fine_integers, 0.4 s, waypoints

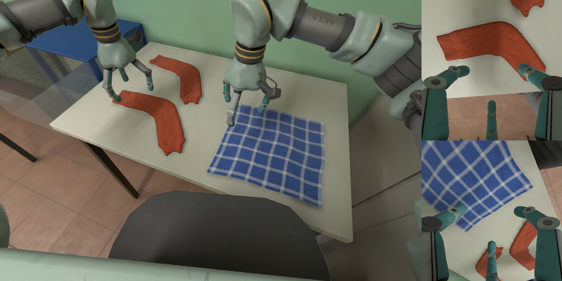R 483 -38 948, 0 0 -100, -12 99 0, 94, tips 0 -60 147, 46 26 147, -46 26 147. L 558 296 941, 3 1 -100, 11 -99 -1, 94, tips 0 60 147, 46 -26 147, -46 -26 147. Base. Camera 101 8 1310, 60 5 -80, 9 -100 0
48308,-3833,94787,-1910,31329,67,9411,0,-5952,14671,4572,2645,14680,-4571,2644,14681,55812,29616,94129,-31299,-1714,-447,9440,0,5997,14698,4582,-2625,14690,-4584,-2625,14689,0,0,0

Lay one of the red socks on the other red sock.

53666,6804,92242,-3684,30937,225,6365,0,-4655,14674,2958,1714,14687,-2957,1713,14687,61799,39249,92006,-31034,-3282,-1008,6253,0,4643,14697,2899,-1684,14691,-2901,-1684,14691,-4,-5,1
